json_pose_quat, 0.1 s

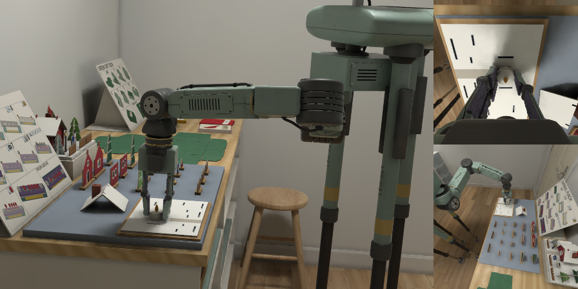R 678 79 54, 1 0 -100, 93 -38 1, 34. Base. Camera 958 1400 516, -30 -93 -22, -96 29 5
{"arm": {"position": [0.678, 0.079, 0.054], "rotation": [0.003, 0.830, 0.557, 0.003], "gripper": 0.034}, "base": [0.000, 0.000, 0.000]}

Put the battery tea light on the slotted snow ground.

{"arm": {"position": [0.678, 0.079, 0.049], "gripper": 0.030}}
